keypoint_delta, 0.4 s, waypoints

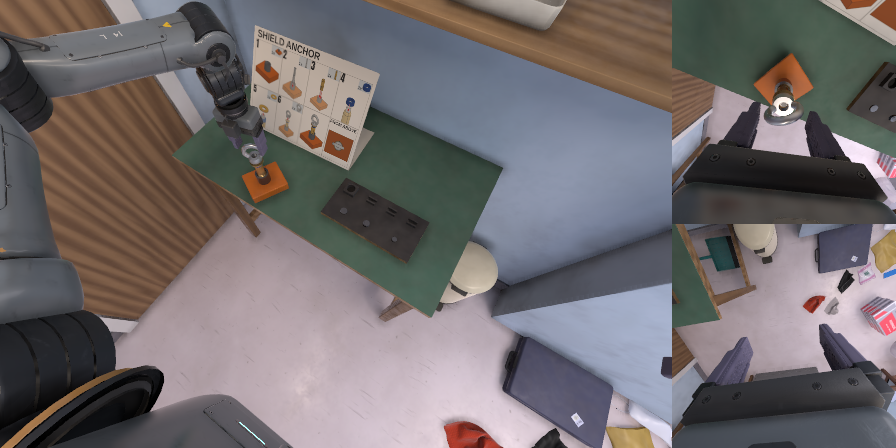R 523 436 -56, 0 100 2, 85 1 -53, 94. L -228 577 488, 0 100 0, 95 0 -32, 64. Base. Head 33 66. Camera 769, 0 91 41, 100 0 0

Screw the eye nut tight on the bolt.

R500500500 L501500500456500550541499450 B500500500
